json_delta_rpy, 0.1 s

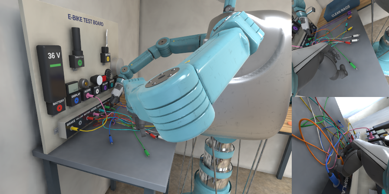R 599 -104 67, 34 3 -94, -9 100 0, 0, tips 19 36 106, 19 58 107, 7 45 63. L 313 192 88, -20 10 -97, -44 88 18, 11, tips 18 -28 107, 17 -66 108, 6 -43 74. Base. Camera 141 746 429, 27 -91 -30, -95 -30 4

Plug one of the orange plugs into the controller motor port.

{"right": {"position": {"x": -0.7, "y": 0.0, "z": -0.8}, "grip": 0.01}}
